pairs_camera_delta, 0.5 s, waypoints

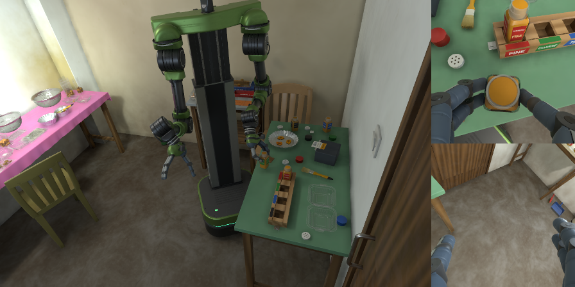R -167 143 1247, 10 99 -12, -84 2 -54, 126, tips 0 -75 146, 12 74 147, -12 74 147. L 262 75 1494, 54 82 19, -60 54 -59, 37, tips 0 26 145, 12 -28 147, -12 -28 147. Base. Camera 1091, -11 -79 -61

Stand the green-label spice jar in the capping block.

R: position x=+0 y=+0 z=+0 index index_x=+0 index_y=+0 index_z=+0 middle middle_x=+0 middle_y=+0 middle_z=+0 | L: position x=+26 y=-11 z=-118 rotation rx=-0.8 ry=-6.7 rz=-5.0 grip=-14 thumb thumb_x=+0 thumb_y=-25 thumb_z=-10 index index_x=+0 index_y=+21 index_z=-7 middle middle_x=+0 middle_y=+23 middle_z=-7
